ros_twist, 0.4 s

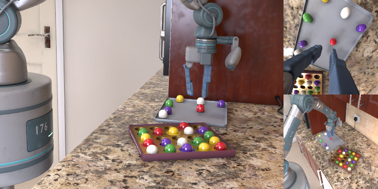R 579 285 72, -1 -1 -100, 98 22 -1, 27. Camera 727 -976 361, -26 94 -23, 96 27 2

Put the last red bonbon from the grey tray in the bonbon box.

twist: {linear: {x: 0.016, y: 0.055, z: -0.048}, angular: {x: 0.00, y: 0.00, z: -0.04}}
gripper: {position: 0.027}
